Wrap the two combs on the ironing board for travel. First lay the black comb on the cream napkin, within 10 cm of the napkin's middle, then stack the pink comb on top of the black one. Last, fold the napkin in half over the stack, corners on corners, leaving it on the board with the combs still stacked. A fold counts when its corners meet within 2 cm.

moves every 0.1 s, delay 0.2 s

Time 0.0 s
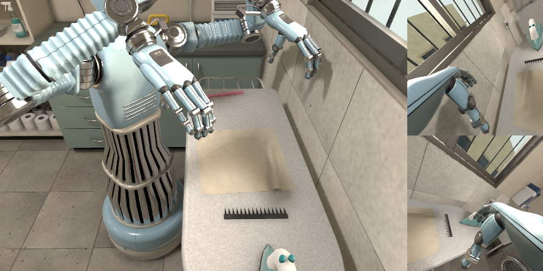C540 R490594380500600500572500431108t516523626i525655627m507655627r489656622l472656603e402577370 L566600453500600500428500569108t516477626i525345627m506345627r489344622l472344603e545602537

hold
R499497501 L499497501
R499491501e501495501 L499491501e498491502
R499484501e500488502 L499483501e497482503
R498478501e500484503 L498477501e497478502
R499478501e501484503 L499478501e497480500
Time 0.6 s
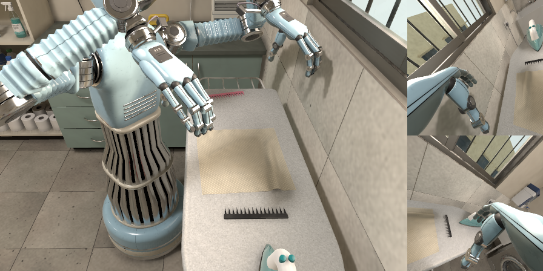C540 R490590380500600500572500431108t516523626i525655627m507655627r489656622l472656603e402574371 L566596453500600500428500569108t516477626i525345627m506345627r489344622l472344603e545598538

R500479500e500483503 L500479500e497481500
R500480500499500499500e499482503 L500480500499500499500e497481501
R499480500e498481503 L499480500e497480502
R499478501e498480503 L499479500500500500500e497479501
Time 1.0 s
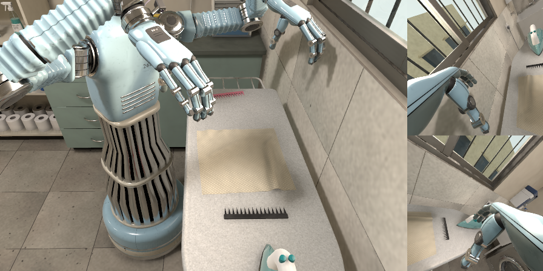C540 R490580380500600500572500431108t516523626i525655627m507655627r489656622l472656603e402566372 L565586453500600500428500569108t516477626i525345627m506345627r489344622l472344603e544589538

R500479500e499479503 L500479500e497478501
R501478500e499478503 L501478500e497478501
R500478500e499478503 L500478500e497478500
R500479500e498479503 L500479500e497479500
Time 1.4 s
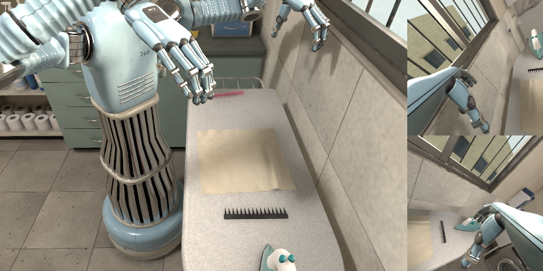C540 R490571381501600499572499431108t516523626i525655627m507655627r489656622l472656603e401557374 L565577453500600500428500569108t516477626i525345627m506345627r489344622l472344603e542579538

R500481499e498479503 L500481499e498480501
R500485499501500501500e498482502 L500485499e498482501
R500491499e499487501 L500490500500500500500e498488502
hold
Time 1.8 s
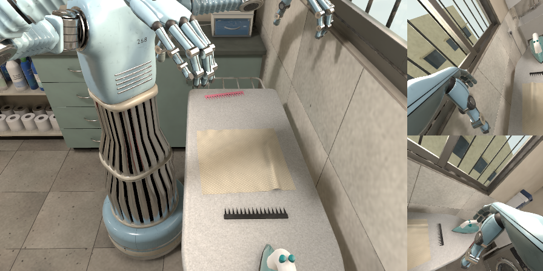C540 R490563380500600500572500431108t516523626i525655627m507655627r489656622l472656603e401548375 L565569453500600500428500569108t516477626i525345627m506345627r489344622l472344603e541570538

L500500500
hold
hold
hold
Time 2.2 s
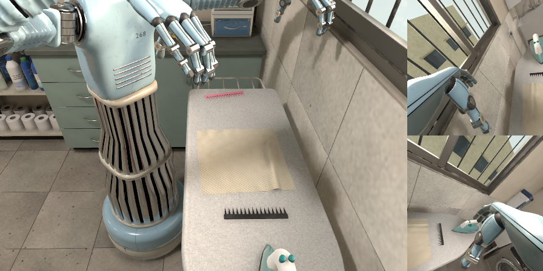C540 R490562380500600500572500431108t516523626i525655627m507655627r489656622l472656603e400547375 L566568453500600500428500569108t516477626i525345627m506345627r489344622l472344603e541569538

Rt501507502i500496501m500492501r500494501l498503497
Rt501509502i501488504m500487502r500488504l495503497 L500499500
Rt501508502i504487504m501487502r500488504l493503498
Rt501507502i503487504m501487502r500488503
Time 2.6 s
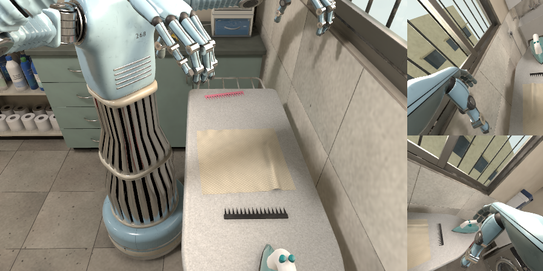C540 R490562380500600500572500431105t517528628i525651629m506648628r489650624l470656603e400547375 L566568453500600500428500569108t516477626i525345627m506345627r489344622l472344603e541569538

Rt501507501i501487503m501487501
Rt501505500i499487502m500488500r500494500l498503497
Rt500503500i499487502m500488500r500496499l499503497
Rt501506500i499487501m499488499r500496499l499503497
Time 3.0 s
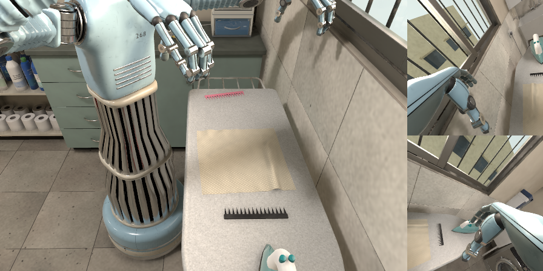C540 R490562380500600500572500431080t518536630i527633633m508631630r489638627l465658602e400547375 L566568453500600500428500569108t516477626i525345627m506345627r489344622l472344603e541569538

Ri499489500m499488499r500496499l499503497
Rt500504499m499488498r500496499l499503497
Rt500504499i499495499m500489498r500496498l499503497
Rt500504499i499496499m500491499r500497498l499503496
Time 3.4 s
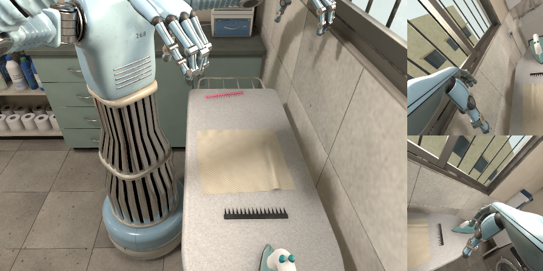C540 R490562380500600500572500431060t518541629i526619634m506616629r489633625l464661599e400547375 L566568453500600500428500569108t516477626i525345627m506345627r489344622l472344603e541569538

Rt501504499i500496498r500497498l499503497 Lt501496501i500504500m500507500r500505500l499499500
Ri500497498r500497499l499503497 Lt501491503i501510503m500513503r500512504l496497497
Ri500497498 Li503513504m501513502r500512504l493497498
Ri499497498 Lt501494502i504513504m501513502r500512503
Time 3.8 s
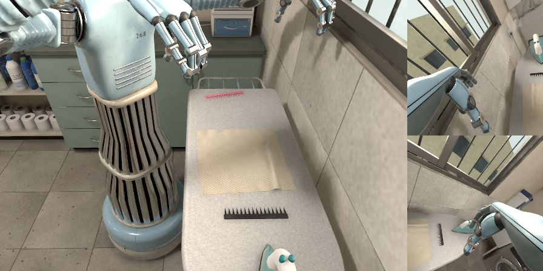C540 R490562380500600500572500431049t519545628i526614632m506608627r489628623l463663596e400547375 L566568453500600500428500569107t517474628i525349628m506351628r489349623l471344603e541569538

Ri499497498l500499501 Lt500497500i502513503m501513501r500508501
Ri500497498 Lt500497500i500513502m500512500r500506500l498497497
Ri500497498l501498502 Lt500497500i498513502m500512500r500505499l498497497
Ri500497498l501498502 Lt500497500i498513501m499512499r500504499
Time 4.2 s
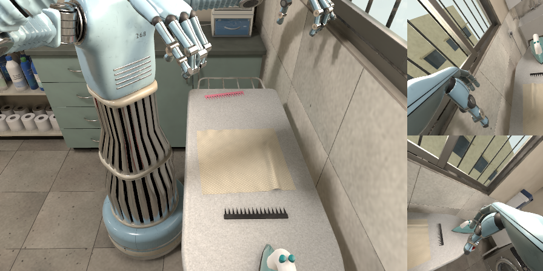C540 R490562380500600500572500431047t519546628i525610629m506608627r489627623l463664595e400547375 L566568453500600500428500569084t517468629i528366633m507368630r489362626l465343602e541569538

Rl501498502 Lt501496500i498512500m499512499r500504499l499497497
Rl501498502 Lt501496499i499509499m499512498r500504499l499497497
Rl501498502 Lt501496499i499506499m500511498r500504499l499497496
Lt500495499i500505498m500509498r500504498l499497496
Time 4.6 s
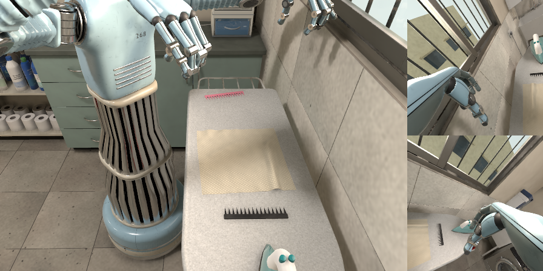C540 R490562380500600500572500431045t519546628i525607627m506608627r489627623l464661598e400547375 L566568453500600500428500569065t518464629i526382633m506383629r489367625l464340599e541569538

Rl500498501 Lt501493499i500504498m500506499r500503498l499497496
R501501500500501500500 L498501501t501493500i500504498m500503500r500503498l499497497
R508508497499504500500l500498501 L493507508500503500500i499504498
R516517493499508499500l501496503 L486514517500506500500t500498500i499504498r500501500l499497496
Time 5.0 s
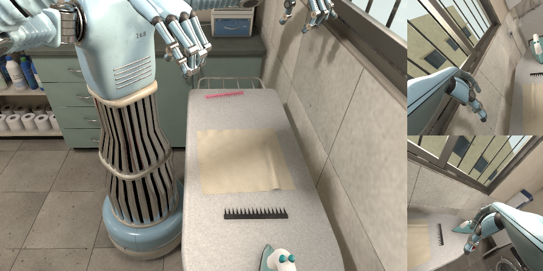C540 R490562380500600500572500430045t519546628i525607627m506608627r489627623l464659600e401547375 L565568453500600500428500569050t519457628i526387631m506392627r489372623l464339599e541569539

R524526490500512499500 L479522526500508500500i500503498l499497497
R529533488500515500500l501496503 L474528531500510500500i500503498
R531539487499516500500l501497502 L471533532500511500500e478534540
R530543487498515499500 L471536532500511500500
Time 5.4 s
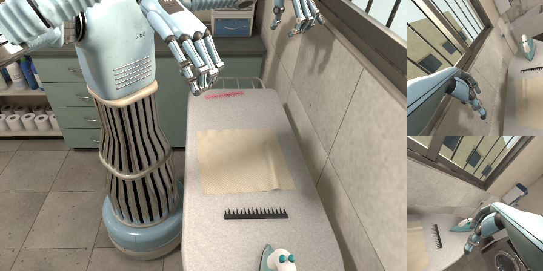C540 R500573376500600500559500419045t519546628i525607627m506608627r489627623l465655603e412551375 L557577463501600499436501577046t519454628i525392628m507393627r489373622l463337596e535575554

R528546487498514499500l501498501 L474540530500510501500
R525547488499514499500l501498501 L475542529500510501500
R524547489499513499500l501498501 L475544528501509501500
R524548489499512499500l501498501e528520510 L476545527501509500500
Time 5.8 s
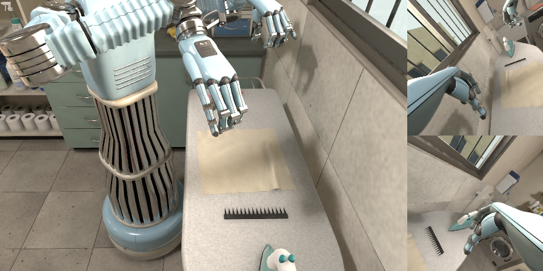C540 R513592370500600499540499408045t519546628i525607627m506608627r489627623l466652604e427560377 L545594476501600497449503586045t519454628i525393627m507393627r489373622l463336595e522598567

R522549490499511499500l501498501e528517512 L477546526501509500500
R520550491499511499500l500498501e528520514 L478547525500509501500
R519551491499511499500l500498500 L480548523500508501500
R519551491499510499500l500498500 L481548522501508500500
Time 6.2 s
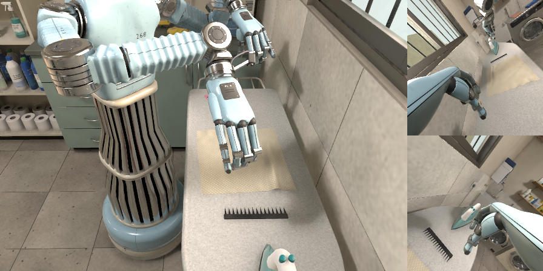C540 R523613366500600498523498403045t519546628i525607627m506608627r489627623l467649605e440568382 L535614487501600497461504592045t519454628i525393627m507393627r489373623l463336595e499619574

R519551491498510499500l501498501 L481549522501508500500
R518550492499510499500l501496501 L481549521500507501500e440515503
R516548493499508499500 L483547519500506501500e448511499
R513544494499506499500e523519528 L486543516500505500500e458506498
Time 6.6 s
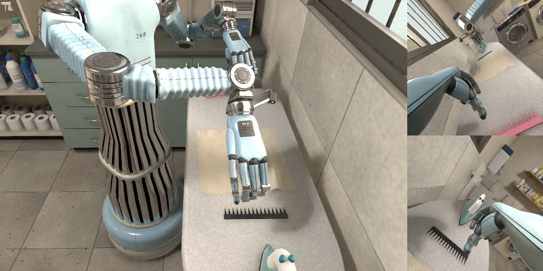C540 R531635362500600497508497400045t519546628i525607627m506608627r489627623l468646606e453580393 L527635497501600496472504596045t519454628i525393627m507393627r489373623l463336595e472628578

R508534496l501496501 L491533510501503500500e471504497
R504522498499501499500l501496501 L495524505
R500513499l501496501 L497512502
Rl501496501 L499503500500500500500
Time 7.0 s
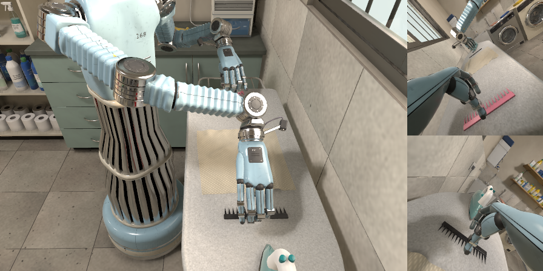C540 R535650360500600497502497400045t519546628i525607627m506608627r489627623l469641607e460587402 L523651501501600497477504597045t519454628i525393627m507393627r489373623l463336595e458631576

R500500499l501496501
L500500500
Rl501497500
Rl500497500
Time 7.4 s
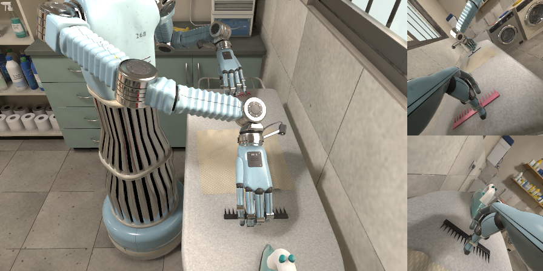C540 R535651360501600496502496400045t519546628i525607627m506608627r489627623l470636608e460587403 L523652501501600496477504597045t519454628i525393627m507393627r489373623l463336595e457631576

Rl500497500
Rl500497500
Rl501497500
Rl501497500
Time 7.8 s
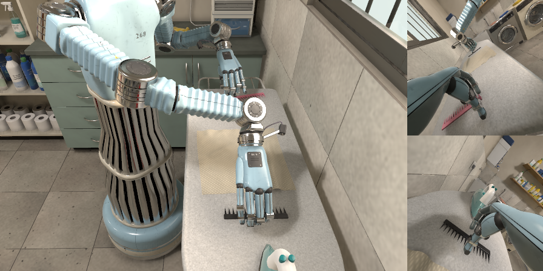C540 R535652360501600496502496400045t519546628i525607627m506608627r489627623l470632609e460587403 L523652501501600497477504597045t519454628i525393627m507393627r489373623l463336595e457631576

Rl501497499 L505498499
Rl500497499 L514496497500499500500
Rl500497499 L525495496
Rl501496500 L533496494500498500500
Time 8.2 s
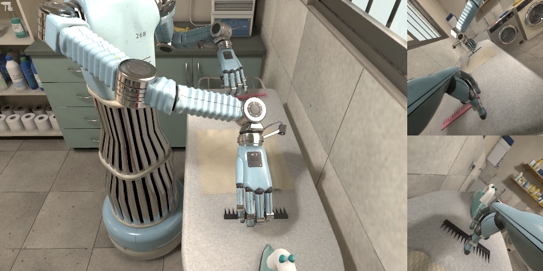C540 R535651360501600496502496400045t519546628i525607627m506608627r489627623l471628608e460587403 L526651501501600497476504597045t519454628i525393627m507393627r489373623l463336595e461631576

Rl501496500 L535499494
Rl501496499 L533502494500498499500
Rl500497499 L527504495500498499500
Rl500497499 L519505496
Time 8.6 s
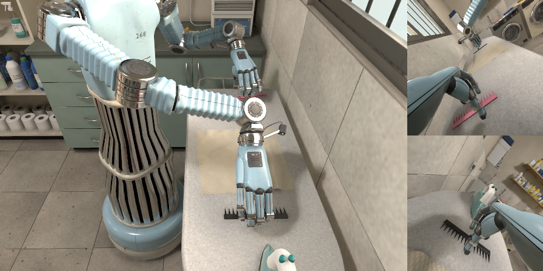C540 R535651360501600496502496400045t519546628i525607627m506608627r489627623l472623607e460587403 L540651498500600497474503597045t519454628i525393627m507393627r489373623l463336595e475632573

L511503498
hold
L500500500
hold
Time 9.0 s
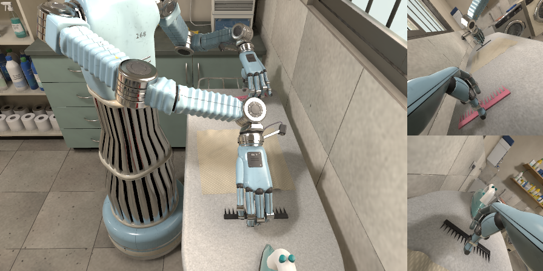C540 R535652360501600496502496400045t519546628i525607627m506608627r489627623l472620606e460587403 L546652497501600497473503596045t519454628i525393627m507393627r489373623l463336595e479632572

hold
R499501500 L499501500
R499503500 L499503500
R499505500 L500504500
R499506501 L500504500
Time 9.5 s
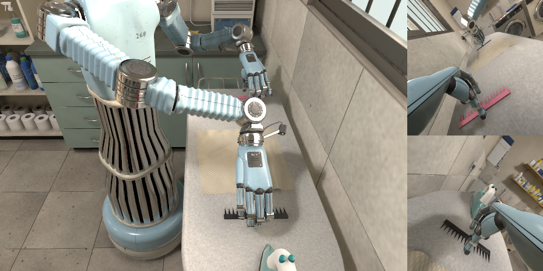C540 R535652360501600496502496400045t519546628i525607627m506608627r489627623l472620606e460588403 L546652497501600497473504596045t519454628i525393627m507393627r489373623l463336595e479632571

R499506501 L500504500
R499505500 L499505500
R500505500 L499505500
R500505500 L500505500
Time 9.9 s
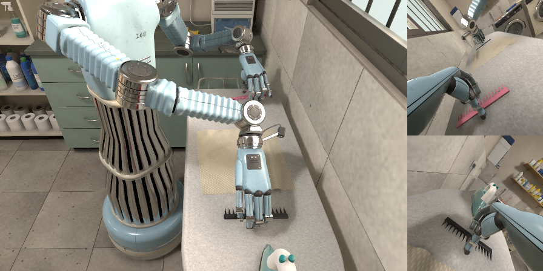C540 R535654360501600496502496400045t519546628i525607627m506608627r489627623l472620606e460589403 L546654497501600497473504596045t519454628i525393627m507393627r489373623l463336595e478633571

R500505500 L500505500
R500500500 L500500500
Rt500499500
L500500500
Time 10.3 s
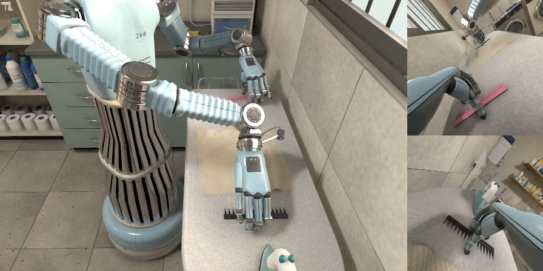C540 R535656360501600496502496400045t519546628i525607627m506608627r489627623l472620606e461590404 L546656497501600497473503596045t519454628i525393627m507393627r489373623l463336595e478633571

R499500500
Lt500501500
hold
Rt497501500i500499500m500499500l500499500 Lt497499500i500501500m500501500r500501500l502501501
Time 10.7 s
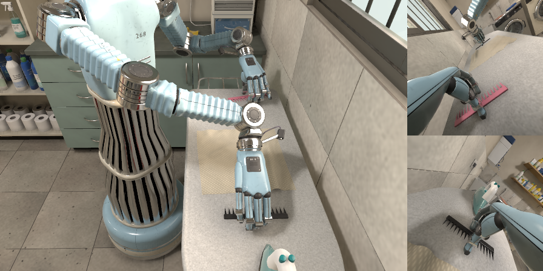C540 R535656360501600496502496400046t519545628i525607627m506608627r489627623l472620606e460590404 L546656497501600497473503596045t519455628i525393627m507393627r489373623l463336595e478633571

R500501500t497505500i500495500m500495500r500495500l500495500 L500501500t497495500i500505500m500505500r500505500l510511510
R500502500m500495500 L500502500
R499503500t499505500i500495500m500495500l500495500 L500503500t499495500i500505500m500505500r500505500l506507506
Rt499505500i500495500m500495500r500495500l500495500 Lt499495500i500505500m500505500r500505500l501504501
Rt499505500i500495500m500495500l500495500 L500502499500500500500t499495500i500505500m500505500r500505500l499503499
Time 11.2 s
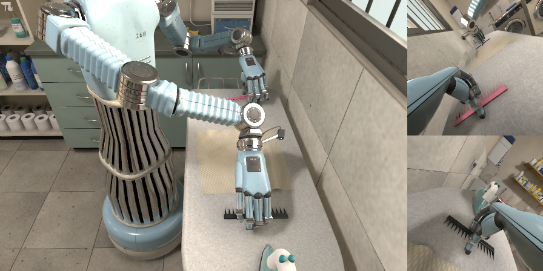C540 R535656361501600497502497400038t517548628i525603627m506603627r489623623l472616606e461590404 L546656498501600497473503596038t517452628i525397627m506397627r489377622l473349607e477633571

Rt499505500i500495500m500495500r500495500l500495500 Lt499495500i500505500m500505500r500505500
Rt499500500i500499500m500500499r500493500l501493500 Lt499500500i500505500m500499500r500505500l500503499
Rt499502500m500500499r500482500l501486500 L501502498t500498500i500501500m500500499r500514500l500513499
R499501498t500504500i499499499r500477500 L501501498t500496500i499501499r500522500l500525500
